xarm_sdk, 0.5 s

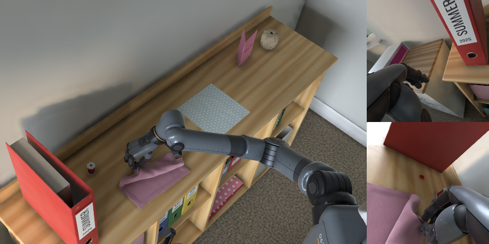R 601 -467 51, 4 -5 -100, 97 25 2, 0, tips 18 44 120, 25 61 125, 6 57 124, -13 55 121. L 617 -12 174, 0 0 -100, -100 0 0, 96, tips 17 13 122, 29 -106 123, 6 -107 125, -18 -107 121. Camera 604 434 1421, -9 -62 -78, -99 3 10
right.set_servo_cartesian([600.6, -466.8, 51.2, 178.7, 3.5, 104.3])
right.set_gripper_position(0)
right.move_thumb(18.0, 44.4, 120.3)
right.move_index(24.7, 60.8, 124.9)
right.move_middle(5.6, 57.5, 124.1)
right.move_ring(-13.3, 54.8, 121.2)
left.set_servo_cartesian([617.0, -12.1, 173.8, 180.0, 0.0, -89.9])
left.set_gripper_position(850)
left.move_thumb(16.8, 12.6, 122.0)
left.move_index(29.1, -106.0, 123.5)
left.move_middle(5.6, -106.9, 124.6)
left.move_ring(-18.0, -107.0, 121.0)

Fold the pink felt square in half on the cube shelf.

right.set_servo_cartesian([588.8, -405.6, 45.3, 179.9, 10.1, 118.0])
right.move_thumb(19.9, 61.7, 112.5)
right.move_index(23.7, 42.9, 117.9)
right.move_middle(5.6, 51.0, 121.3)
right.move_ring(-13.3, 53.8, 121.2)
left.set_servo_cartesian([617.0, -11.9, 173.8, 180.0, 0.0, -89.9])
